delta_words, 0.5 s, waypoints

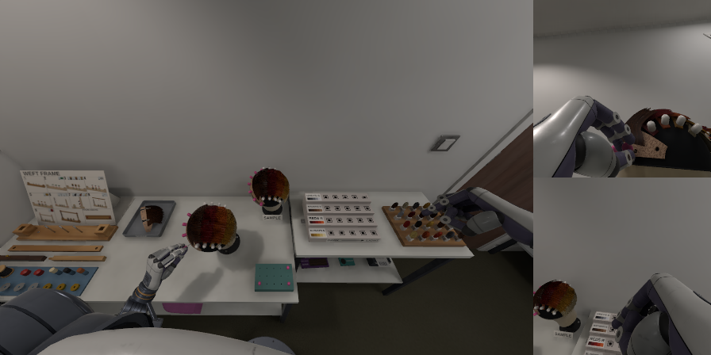R 367 336 231, -57 76 32, 18 -27 95, 0, tips 21 44 81, 18 48 125, 6 44 75, -10 40 66, -22 39 59. L -293 616 271, 59 10 80, -3 99 -11, 3, tips 14 -36 125, 24 -54 125, 6 -54 126, -10 -43 56, -22 -42 51. Base. Head 13 44. Camera 858, 0 70 72, 100 0 0

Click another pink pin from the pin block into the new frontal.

R away 1t500500500i500500500m500500500r500500500l500500500 L right 2 away 3 tipaway 0 close 3t500488496i498503499m500507496r500500500l501501501 B500500500
